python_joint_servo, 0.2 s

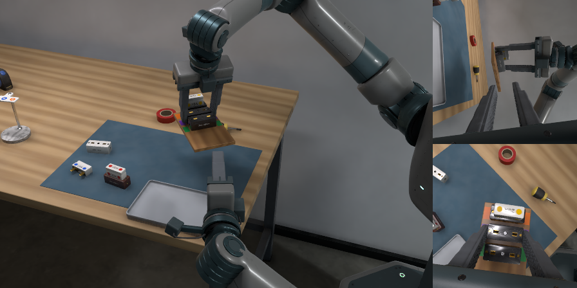R joints -38 143 47 92 114 -97 129, 594 -385 168, -1 -33 -94, -100 3 0, 65. L joints 70 9 -48 72 133 -66 30, 627 -167 172, -34 -94 0, 0 0 100, 31. Torso joints 446. Camera 909 548 761, -30 -76 -57, -93 36 0
right.servo_j([-0.667, 2.489, 0.824, 1.598, 1.982, -1.693, 2.246])
right.gripper.move(0.065)
left.servo_j([1.226, 0.157, -0.833, 1.255, 2.313, -1.154, 0.520])
left.gripper.move(0.031)
torso.move(0.446)

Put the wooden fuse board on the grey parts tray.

right.servo_j([-0.746, 2.510, 0.899, 1.610, 1.912, -1.598, 2.039])
right.gripper.move(0.055)
left.servo_j([1.207, 0.273, -0.796, 1.291, 2.372, -1.238, 0.509])
